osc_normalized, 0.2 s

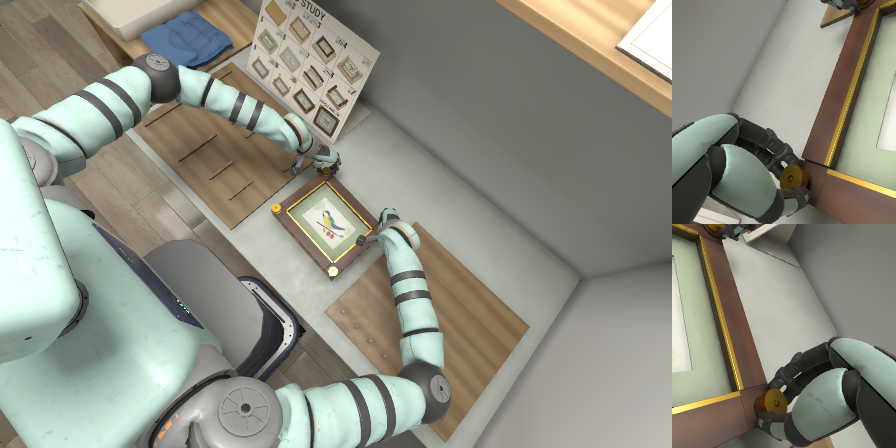R 538 -172 55, -1 -1 -100, 87 50 -1, 16, tips 13 25 104, 21 55 105, 4 53 105. L 558 65 55, -1 1 -100, -81 59 1, 16, tips 13 -26 104, 21 -55 106, 4 -54 105. Base. Camera 183 -228 871, 31 18 -93, 68 -73 8

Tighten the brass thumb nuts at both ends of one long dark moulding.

[-0.003, -0.006, 0.001, 0.011, -0.012, -0.409, 0.96, 0.000, 0.000, 0.000, 0.000, 0.000, 0.000, 0.000, 0.000, 0.000, 0.010, 0.001, -0.002, 0.009, -0.002, -0.422, 0.96, 0.000, 0.000, 0.000, -0.004, 0.006, 0.000, 0.004, 0.008, -0.003, 0.000, 0.000, 0.000]
